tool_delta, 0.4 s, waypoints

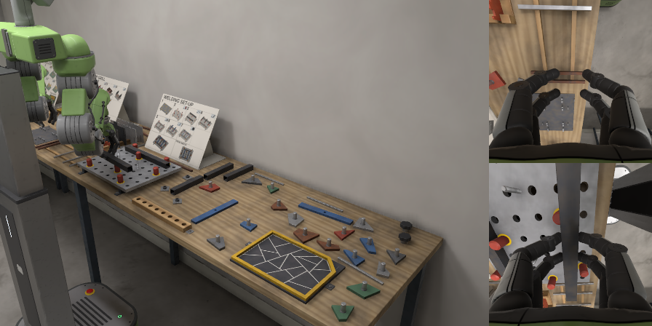R -610 758 1768, 1 100 0, -69 0 -72, 19, tips 19 -17 145, 18 17 145, -18 17 145, -18 -18 145. L -1005 718 2085, 0 100 0, -68 0 -74, 34, tips 19 25 146, 18 -25 147, -18 -25 147, -18 25 147. Base. Camera 873, 0 41 91, 100 0 0

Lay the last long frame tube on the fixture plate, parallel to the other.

R491506514499499496485t500523489i500467482m500467481r500534482 L500500500500500500501t500501500i500499500m500500500r500500500 B500500500
